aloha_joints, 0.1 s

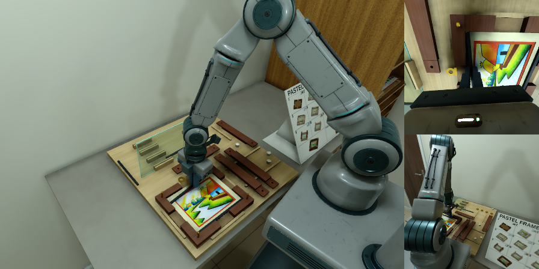R joints -16 43 10 120 -23 19 -43, 444 176 48, -1 -1 -100, -100 2 1, 6. Torso joints 592. Base. Camera 61 612 731, 49 -60 -63, -75 -66 4
[-0.279, 0.756, 0.181, 2.098, -0.400, 0.328, -0.753, 0.05, 0.592, 0.000, 0.000, 0.000]

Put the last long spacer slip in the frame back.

[-0.278, 0.762, 0.173, 2.078, -0.372, 0.339, -0.719, 0.00, 0.592, 0.000, 0.000, 0.000]
